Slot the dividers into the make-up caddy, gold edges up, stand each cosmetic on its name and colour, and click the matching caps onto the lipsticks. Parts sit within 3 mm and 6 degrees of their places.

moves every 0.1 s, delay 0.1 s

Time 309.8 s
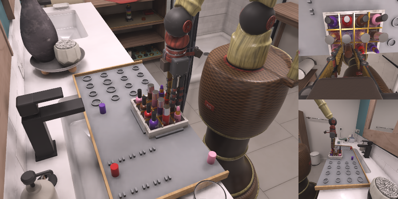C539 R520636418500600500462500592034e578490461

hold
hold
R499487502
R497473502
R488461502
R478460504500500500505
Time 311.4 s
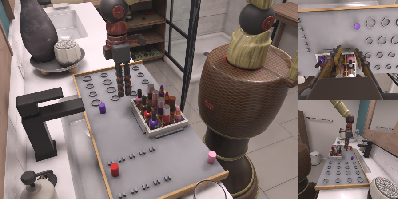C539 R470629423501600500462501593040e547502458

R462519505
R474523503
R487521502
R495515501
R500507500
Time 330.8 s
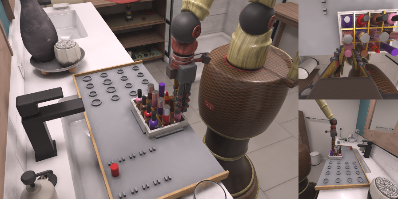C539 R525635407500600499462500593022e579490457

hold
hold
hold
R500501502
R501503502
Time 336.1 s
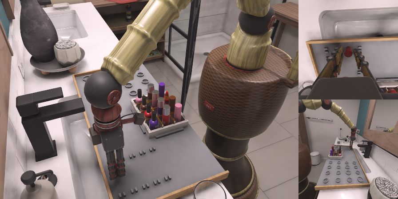C539 R474649354500600499462500592035e540528419

hold
hold
hold
hold
hold
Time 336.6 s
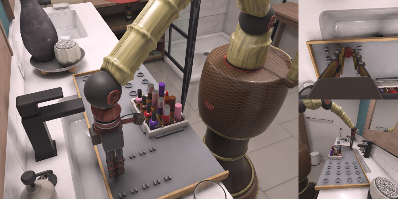C539 R474649354500600499462500592022e540528419

hold
hold
hold
R501485503
R504472507
R510461518
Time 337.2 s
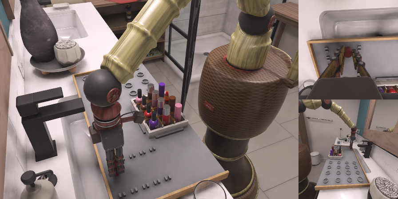C539 R474644355499600499462501592022e542524421

R517461530
R522465539
R525472544
R527481548
R526484549
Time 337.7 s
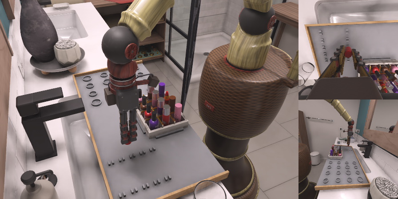C539 R486629375499600498462501592022e554505436

R527486549
R527485549
R528486550
R528486550
R528487550
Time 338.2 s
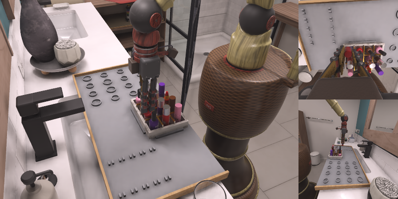C539 R500622400499600498462501592022e569492454

R528487549
R527490549
R527496549
R523506542
R518514532
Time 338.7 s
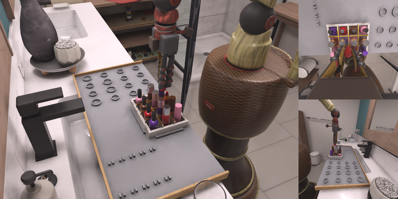C539 R514620424499600498462501593022e584485469

R510517519
R504515508
R501508503
hold
hold
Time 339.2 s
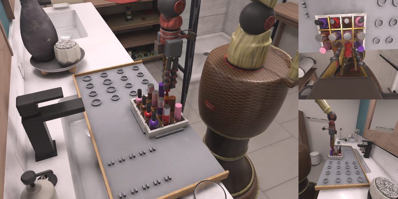C539 R516626429500600500462500592022e583486469

hold
R500504502
R500510502
R500514501
R500513501
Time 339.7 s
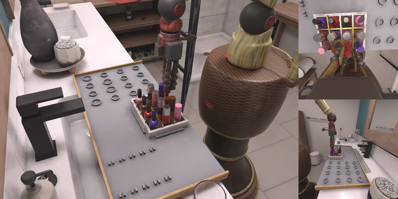C539 R516630429500600500462500593022e581488467

R501510501
R501507502
R501503502
hold
hold
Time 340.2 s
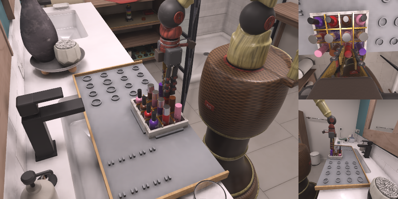C539 R516634429500600499462500593022e579489466

R500502501
R500504501
R501506502
R501505502
R502505502
R503508502
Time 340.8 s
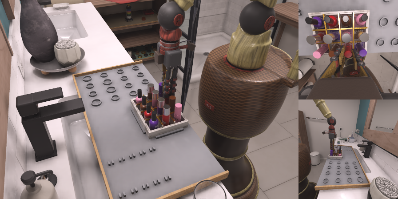C539 R516636429499600499462500593022e577489465

R503511503500499499500
R503513503
R503513503501500498500
hold
hold
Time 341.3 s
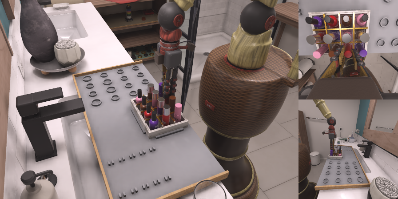C539 R516636429500600499462501592022e576490465

hold
R503506503500500500500
R502500502
R501495502500500500500
R501491502
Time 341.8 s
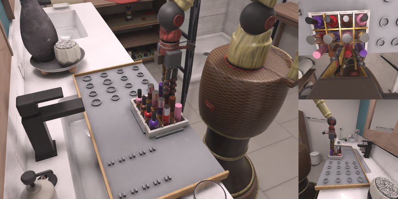C539 R516636429500600500462500592022e577490465

R501490502
hold
hold
hold
R500502500
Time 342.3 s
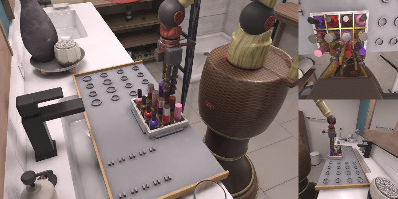C539 R516634429500600499462500592022e579489466

R500504500
R500505500
R500503501
hold
hold
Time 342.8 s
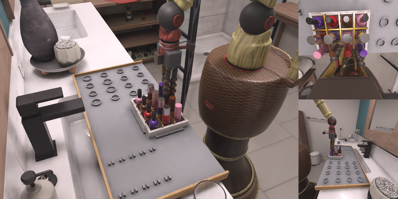C539 R516636429500600500462500592022e577490465

R501499501500500500510
R501499501500500500508
hold
hold
hold
hold
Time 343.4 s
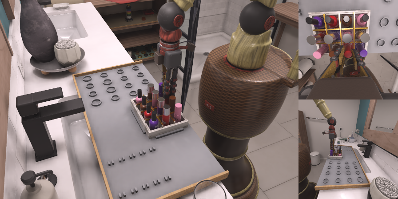C539 R516636429500600500462500592027e577490465

hold
hold
R500487502
R500475501500500500505
R499465500
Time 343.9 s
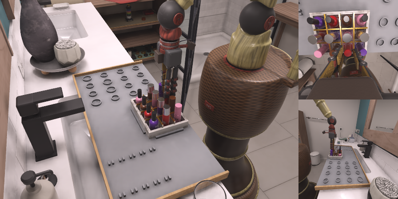C539 R516631429500600499462500592030e580488467

R499463500500500500522
R494461496
R490463493500500500537
R488466490
R488470490500500500529
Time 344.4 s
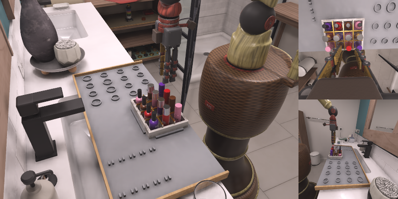C539 R513613426499600499462500592049e587484471

R491477492
R494484496500500500540
R497491499500500500540
R499496501500500500540
R500499501500500500540
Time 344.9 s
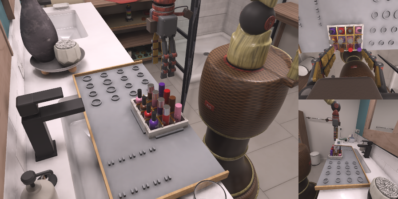C539 R510605423499600500461500592093e587483471

R500499501500500500539
hold
hold
R501499502
hold
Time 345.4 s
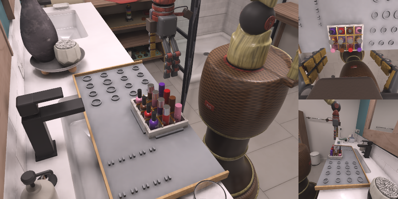C539 R510606423499600500461500592132e587483470

hold
hold
hold
hold
hold
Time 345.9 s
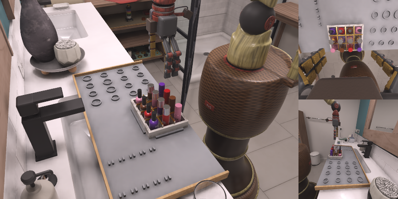C539 R510606423499600500461500592132e587483470

hold
hold
hold
hold
hold
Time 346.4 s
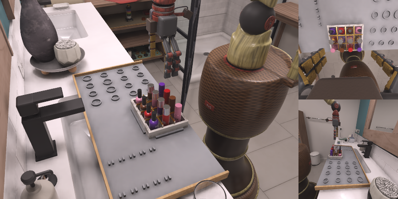C539 R510606423499600500461500592132e587483470

done
